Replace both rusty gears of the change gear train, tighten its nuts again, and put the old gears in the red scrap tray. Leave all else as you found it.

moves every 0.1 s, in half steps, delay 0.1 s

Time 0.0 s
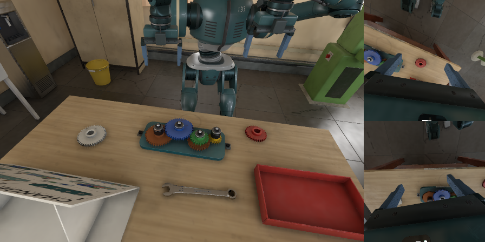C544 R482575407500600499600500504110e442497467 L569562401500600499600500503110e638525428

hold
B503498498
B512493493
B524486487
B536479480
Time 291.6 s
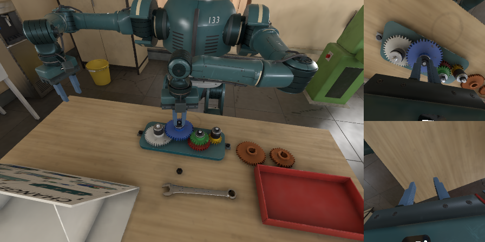C544 R401596381500600500460500408046e381552452 L499606360500600500599500485016e574555357

L500502500500614500500
L500502500500614500500
L500502500500610500500
L500500500500592500500
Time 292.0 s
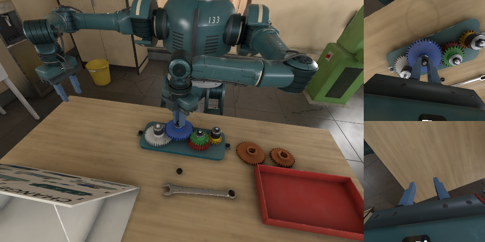C544 R401596381500600500460500408046e381552452 L499606360500600500564500423016e574555357

L500500500500568500514
L500500500500540500508
hold
hold
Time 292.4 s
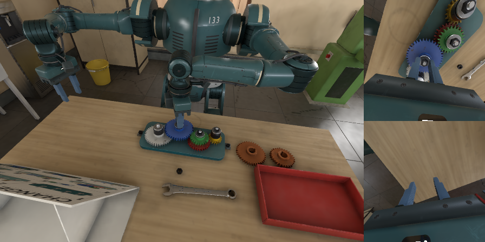C544 R401596381500600500460500408046e381552452 L499606360500600500516500401024e574554357

L498500499500492500500
L498500499500454500500
L500500500500412500500
L500500500500390500500
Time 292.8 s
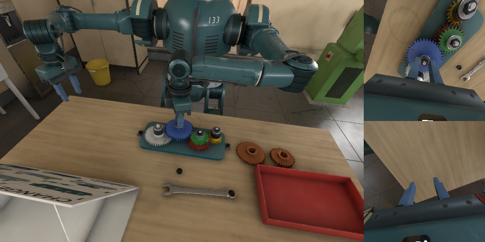C544 R401596381500600500460500408046e381552452 L499606360500600500529500404024e574554357

L500500500500386500500
L500500500500384500500
L500500500500386500500
L500500500500388500500
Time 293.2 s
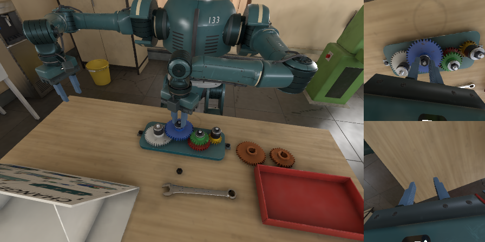C544 R401596381500600500460500408046e381552452 L499606360500600500590500457024e574555357

L500500500500386500500
L500500500500386500500
L500500500500384500500
L500500500500384500500
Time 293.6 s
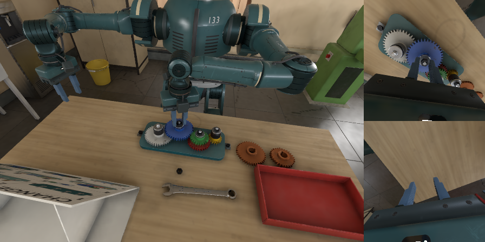C544 R401596381500600500460500408046e381552452 L499606360500600500593500536024e574555357

L500500500500386500500
L500500500500386500500e500498500
L500500500500384500500
L502500501500388500500
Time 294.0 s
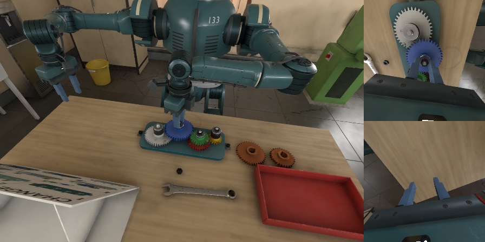C544 R401596381500600500460500408046e381552452 L499606360500600500534500594024e574556357

L502502501500388500500
L500502500501386498500
L500500500501386498500
L500500500498386499500
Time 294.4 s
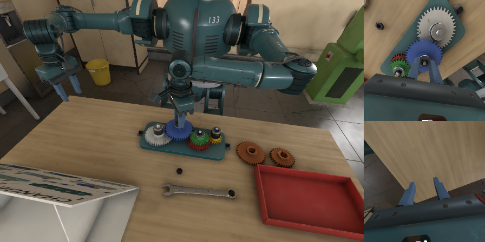C544 R401596381500600500460500408046e381552453 L499606360500600500454500589024e574556357

L500500500498386499500
L500500500500384500500
L498500499500386500500e503496500
L500500500500386500500
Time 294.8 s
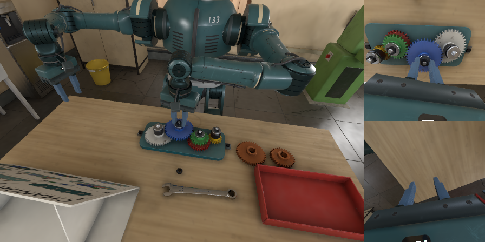C544 R401596381500600500460500408046e381552453 L499606360500600500403500526024e574557357

L500498500498390499500
L500500500500408500500
L500500500500430500500
L500500500501462498500
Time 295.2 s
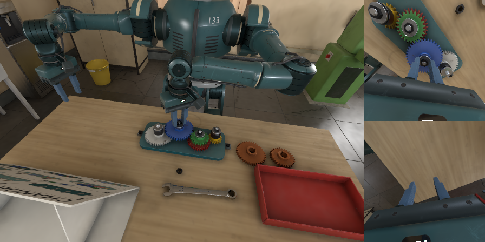C544 R401596381500600500460500408046e381553452 L499606360500600500413500450024e574556357

hold
L500500500500498500500
L500500500500500500487
hold
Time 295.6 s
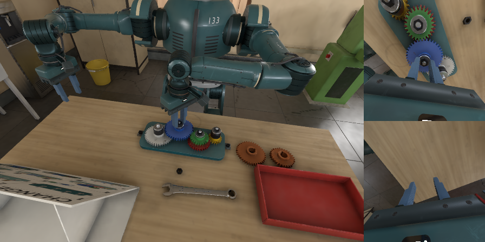C544 R401596381500600500460500408046e381553452 L499606360500600500423500436024e574556357

hold
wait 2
L500500500499500502494
hold
hold
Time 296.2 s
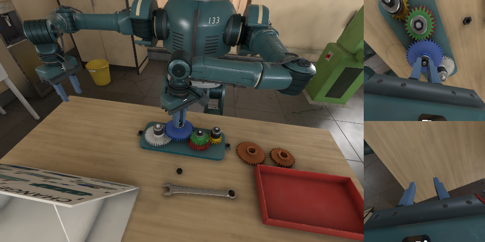C544 R401596381500600500460500408046e381553452 L499606360500600500423500436016e574556357

L500500500500546500500
L500500500500594500500
L500500500500612500500
L500500500500614500500
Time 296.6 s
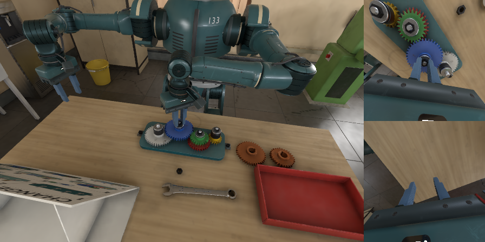C544 R401596381500600500460500408046e381553452 L499606360500600500407500464016e574556357

L500500500502616501500
L500500500502616501500
L500500500500616500500
L500500500500616500500
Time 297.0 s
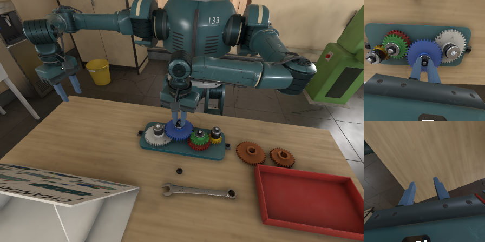C544 R401596381500600500460500408046e381553452 L499606360500600500411500545016e574556357

L500500500500612500500
L500500500500612500500
L500500500502614501500
L500500500502616501500
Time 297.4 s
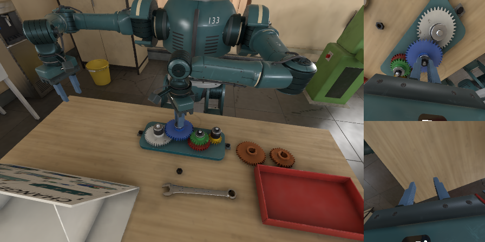C544 R401596381500600500460500408046e381553452 L499606360500600500473500596016e574556357

L500500500502614501500
L500500500500614500500
L500500500500614500500
L500500500500614500500
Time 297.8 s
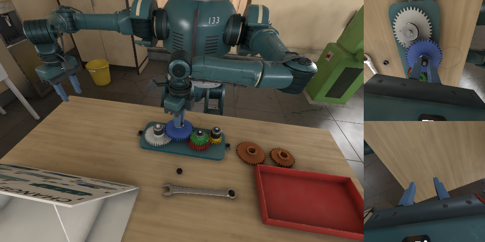C544 R401596381500600500460500408046e381553452 L499606360500600500562500578016e574555357

L500500500502614501500
L500500500502616501500
L500500500500614500500
L500500500500614500500
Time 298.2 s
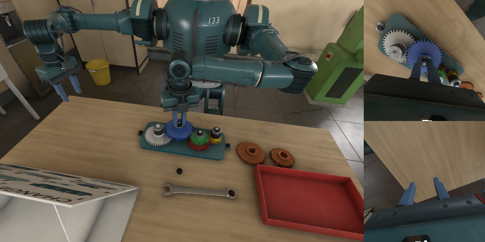C544 R401596381500600500460500408046e381553452 L499606360500600500599500517016e574555357

L498500499500614500500
L498500499500614500500
L498500499500614500500
L498500499500612500500
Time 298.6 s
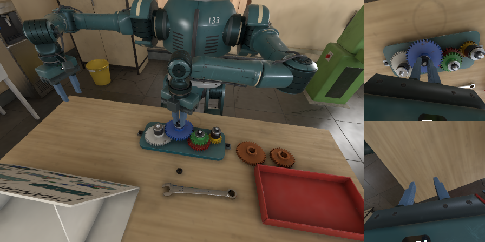C544 R401596381500600500460500408046e381553452 L499607360500600500579500438016e574555357

L498500499500592500500
L498500499502568501515
L498500499500540500509
L500500500500514500500
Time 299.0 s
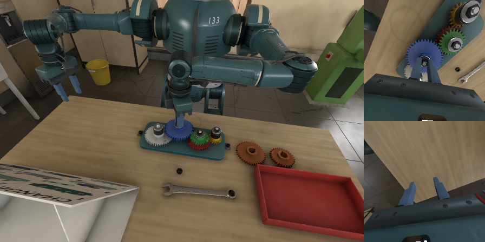C544 R401596381500600500460500408046e381553452 L499607360500600500522500403019e574555357

hold
L500500500500492500500
L500502500500454500500
L500502500500412500500
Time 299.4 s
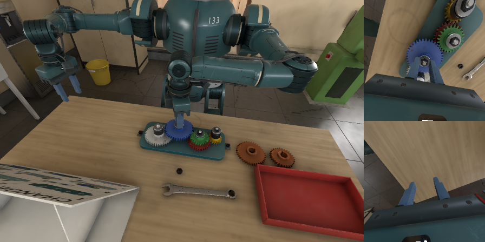C544 R401596381500600500460500408046e381553452 L499606360500600500518500402025e574555357

L500500500500390500500
L500498500500384500500
L500500500500386500500
L500500500500386500500
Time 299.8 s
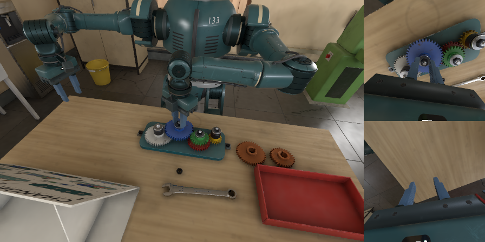C544 R401596381500600500460500408046e381553452 L499607360500600500585500447025e574555357

L500500500500386500500
L500500500500386500500
L500500500500384500500
L500500500500386500500e500496500
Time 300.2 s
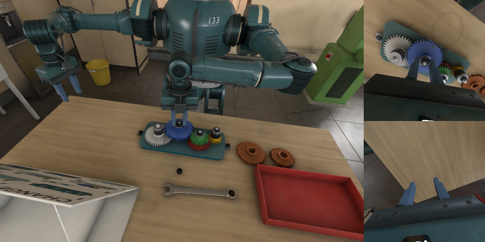C544 R401596381500600500460500408046e381553452 L499607360500600500596500526025e574556357

L500500500500384500500
L500500500500386500500
L500500500500386500500
L500500500501386498500
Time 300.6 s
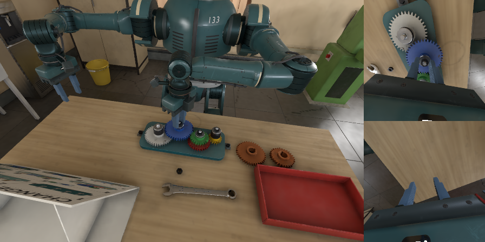C544 R401596381500600500460500408046e381552452 L499607360500600500553500584025e574556357

L500500500501386498500
L500500500498386499500
L502500501498388499500
L502500501500386500500
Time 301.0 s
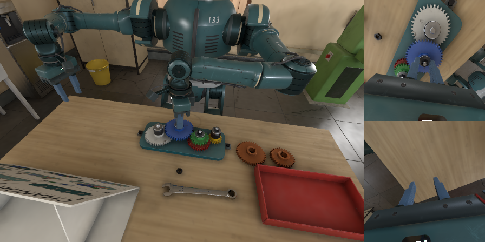C544 R401596381500600500460500408046e381552452 L499607360500600500473500596025e574556357

L500500500500384500500
L500500500500386500500
L500500500498386499500
L500500500498386499500
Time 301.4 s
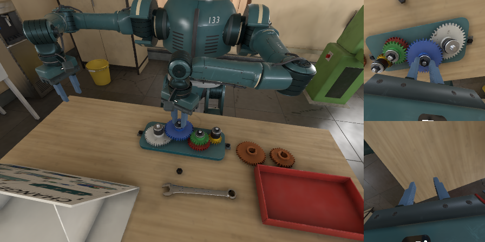C544 R401596381500600500460500408046e381552453 L499607360500600500406500535025e574557357

L497500500500388500500e496496499
L500500500500390500500
L500500500500408500500
L500500500500430500500
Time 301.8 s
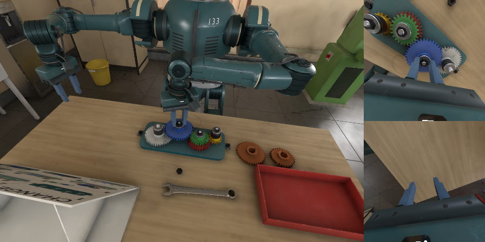C544 R401596381500600500460500408046e381553452 L499607360500600500410500457025e574557357

L500500500500460500500
hold
hold
L500500500500500500486
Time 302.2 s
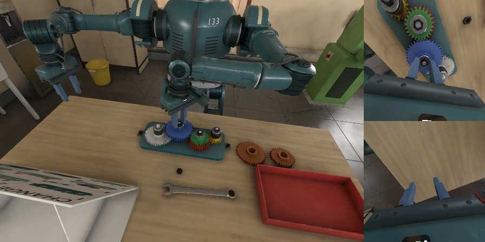C544 R401596381500600500460500408046e381553452 L499607360500600500423500436025e574557357

hold
hold
hold
hold
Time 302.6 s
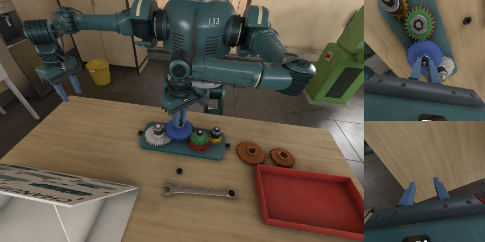C544 R401596381500600500460500408046e381553452 L499607360500600500423500436016e574557357

L500500500500500500494
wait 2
L500500500500546500500
L500502500500594500500
L500502500500614500500
L500502500500612500500
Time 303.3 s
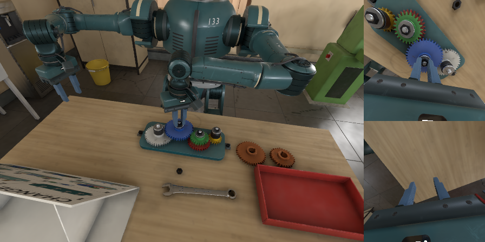C544 R401596381500600500460500408046e381553452 L499607360500600500401500485016e574557357

L500502500500612500500
L500502500502616501500
L500502500502616501500
L498502499500612500500
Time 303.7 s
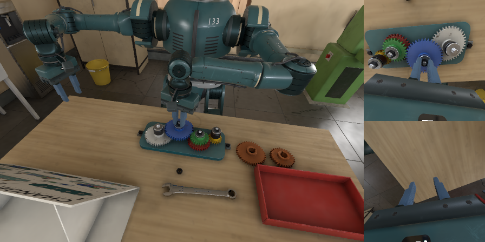C544 R401596381500600500460500408046e381553452 L499607360500600500416500554016e574556357

L498502499500614500500
L498502499500614500500
L500502500500614500500
L500502500502614501500
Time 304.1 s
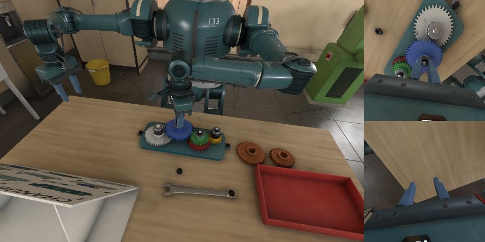C544 R401596381500600500460500408046e381553452 L499607360500600500495500600016e574556357

L500502500502614501500
L498500499502612501500
L498500499500614500500
L498500499500614500500
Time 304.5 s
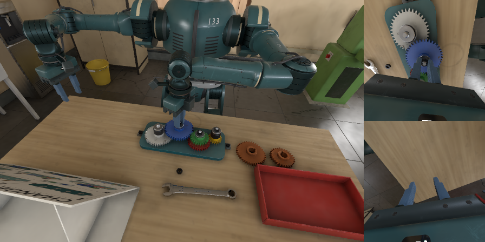C544 R401596381500600500460500408046e381553452 L499607360500600500563500578016e574556357

L500500500500614500500
L500500500502614501500
L500500500502614501500
L500500500502614501500
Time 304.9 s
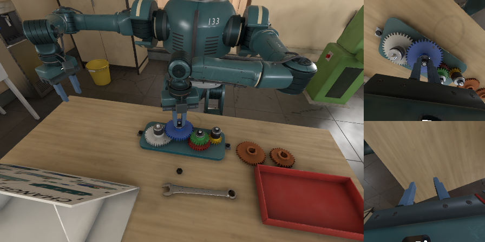C544 R401596381500600500460500408046e381553452 L499607360500600500600500506016e574556357

L500500500500614500500
L500500500500614500500
L500500500500616500500e500492500
L500500500500612500500
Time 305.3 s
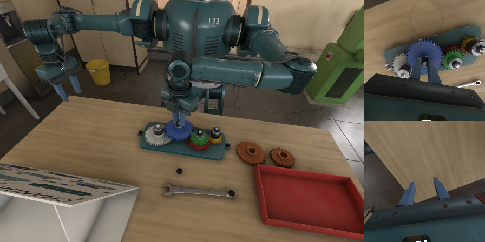C544 R401596381500600500460500408046e381553452 L499607360500600500571500430016e574556357

L500500500500592500500
L500500500502570501515
L500500500502538501509
L500500500500512500500
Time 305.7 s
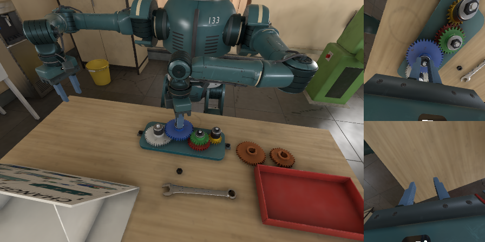C544 R401596381500600500460500408046e381553452 L499607360500600500518500402023e574555357

hold
L500500500500492500500
L500500500500454500500
L500500500500412500500
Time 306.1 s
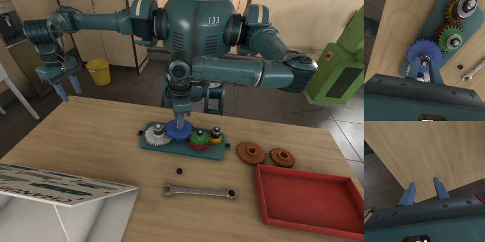C544 R401596381500600500460500408046e381553452 L499607360500600500529500404025e574555357

L500500500500390500500
L500500500500386500500
L500500500500386500500
L500500500500386500500
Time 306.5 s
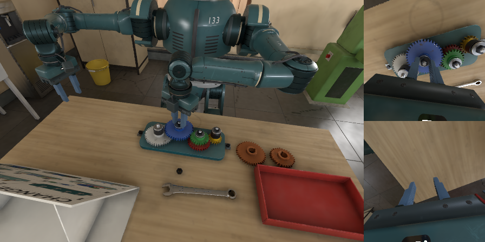C544 R401596381500600500460500408046e381553452 L499607360500600500590500456025e574555357

L500500500500386500500
L500500500501384498500
L500500500501386498500
L500500500498386499500
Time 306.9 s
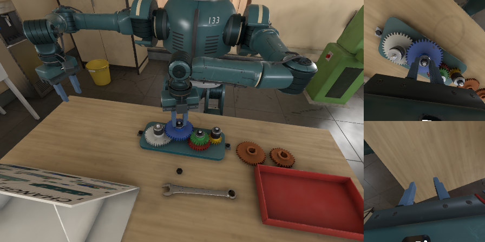C544 R401596381500600500460500408046e381553452 L499607360500600501593500537025e574556357

L500500500498386499500
L500500500500388500500
L500500500500384500500
L500500500500384500500
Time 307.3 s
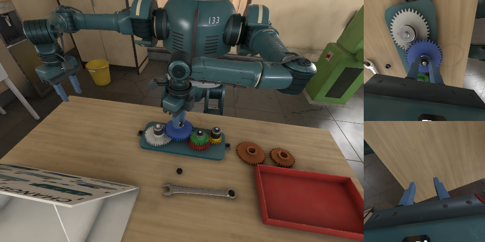C544 R401596381500600500460500408046e381553452 L499607360500600500535500594025e574556357

L500500500498386499500
L500502500498388499500
L500502500500388500500
L500500500500384500500e500498500
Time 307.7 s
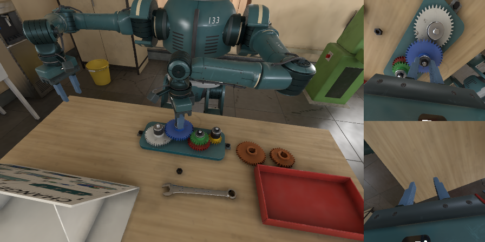C544 R401596381500600500460500408046e381553452 L499607360500600500455500589025e574557357

L500500500500384500500
L500500500498386499500
L500500500498386499500
L500500500500386500500
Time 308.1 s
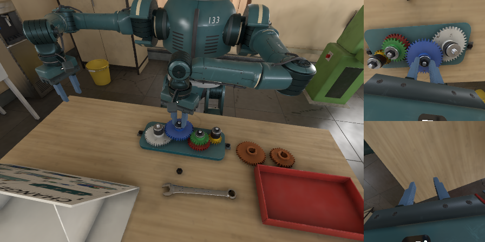C544 R401596381500600500460500408046e381553452 L499607360500600500407500535025e574557357

L500500500500386500500
L500500500500390500500
L500500500500406500500
L500500500500430500500
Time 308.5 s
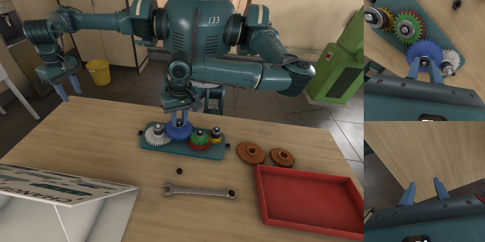C544 R401596381500600500460500408046e381553452 L499607360500600500410500457025e574557357

L500500500500462500500
hold
hold
L500500500500500500484
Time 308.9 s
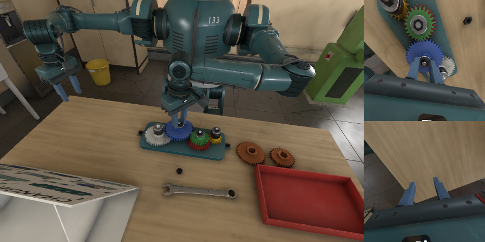C544 R401596381500600500460500408046e381553452 L499607360500600500423500436025e574558357

hold
hold
hold
hold
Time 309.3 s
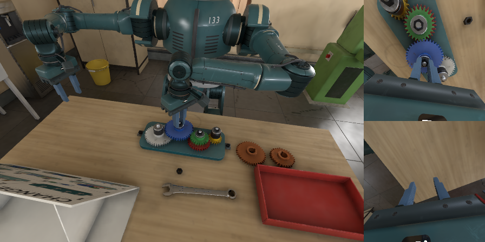C544 R401596381500600500460500408046e381553452 L499607360500600500423500436016e574558357

hold
L500498500500548500500
L500500500500594500500
L500500500500612500500
L500500500500614500500
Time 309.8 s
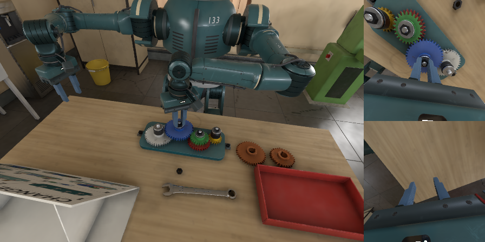C544 R401596381500600500460500408046e381553452 L499607360500600500401500484016e574557357

L500500500500614500500
L500500500500612500500
L500500500502614501500
L500500500502616501500
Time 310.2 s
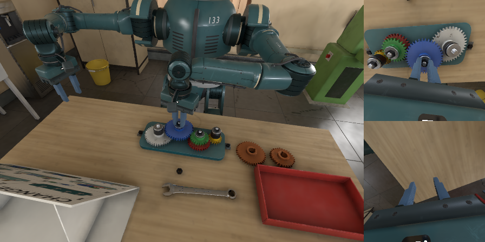C544 R401596381500600500460500408046e381553452 L499607360500600500416500554016e574557357

L500500500500614500500
L500500500500614500500
L500500500500616500500
L500500500500614500500
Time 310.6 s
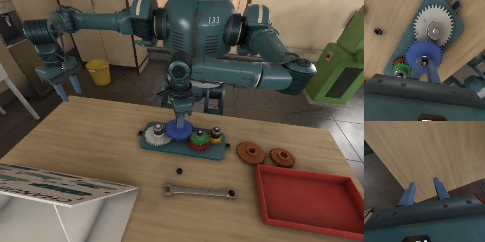C544 R401596381500600500460500408046e381553452 L499607360500600500495500600016e574556357

L500500500502612501500
L500500500502614501500
L500500500500614500500
L500500500500614500500
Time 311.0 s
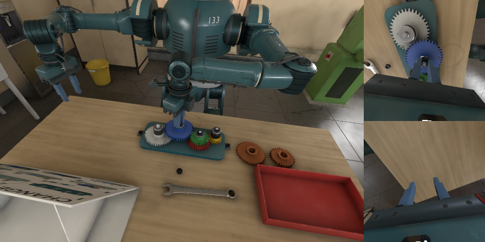C544 R401596381500600500460500408046e381553452 L499607360500600500570500571016e574556357

L500500500500614500500
L500500500500610500500
L498500499500588500500
L498500499501570498500
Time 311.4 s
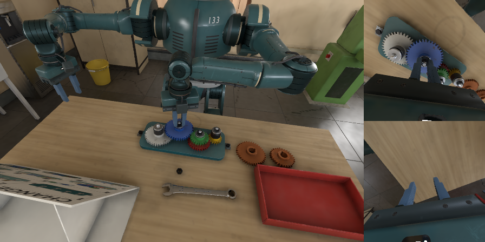C544 R401596381500600500460500408046e381553452 L499607360500600500600500504016e574555357

L498500499501558498500
L498500499500554500500
L498500499500540500500
L498500499500526500500
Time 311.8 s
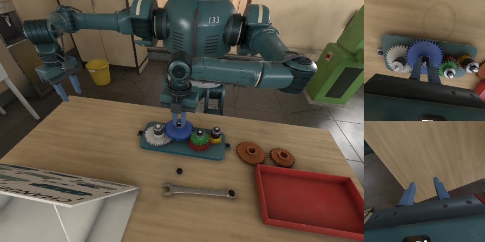C544 R401596381500600500460500408046e381553452 L499607360500600500595500470016e574555357

L500500500500498500500
hold
hold
hold
